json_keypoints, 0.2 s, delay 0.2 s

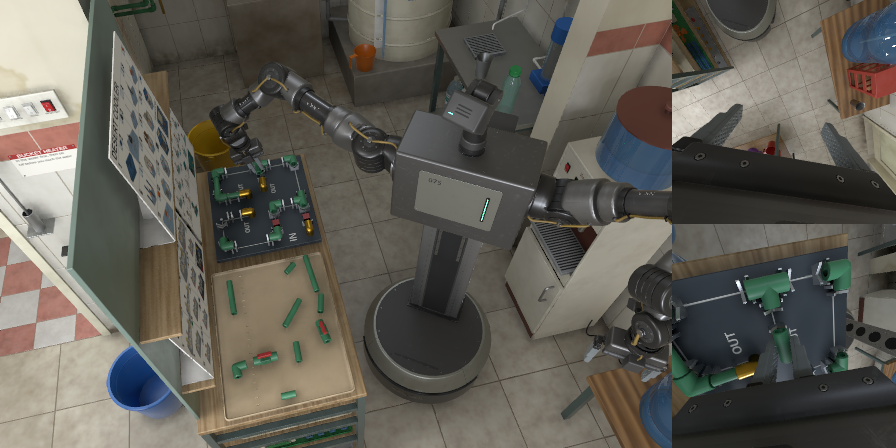R -41 -739 110, -15 22 -96, -57 78 26, 19. L 419 446 399, 0 0 -100, 0 100 0, 110. Camera 1038 70 1549, -53 -25 -81, -38 92 -3
{"right": {"points": [-22.7, -765.0, 225.3, -30.0, -754.1, 104.4, -52.0, -724.0, 114.7]}, "left": {"points": [418.5, 446.2, 519.0, 418.6, 511.1, 398.9, 418.5, 381.1, 399.0]}}

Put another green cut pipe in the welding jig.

{"right": {"points": [-40.5, -773.0, 202.9, -51.3, -757.5, 83.5, -67.1, -734.9, 91.3]}, "left": {"points": [419.1, 446.3, 518.6, 419.0, 511.3, 398.6, 419.0, 381.3, 398.6]}}
